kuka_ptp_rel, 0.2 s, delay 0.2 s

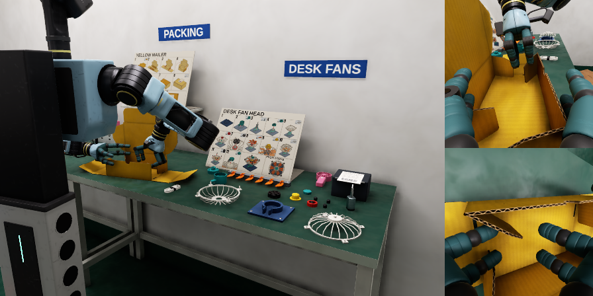R joints 43 36 -61 103 74 -79 -37, 400 -45 52, -13 41 -90, 0 91 42, 41, tips 19 -29 113, 19 28 113, -19 28 113, -19 -28 113. L joints 9 46 -38 92 138 -58 -20, 402 86 86, 7 -99 -9, -99 -6 -8, 112, tips 19 66 131, 19 -66 131, -19 -69 130, -19 65 131. Torso joints 717. Base. Camera -737 -784 455, 92 32 -24, 33 -94 0

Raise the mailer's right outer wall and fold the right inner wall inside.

R: PTP_REL {A1 0.73, A2 0.04, A3 0.59, A4 -0.99, A5 0.96, A6 -0.61, A7 -0.97}
L: SET_middle({middle_x 0.0, middle_y 1.2, middle_z 0.2})
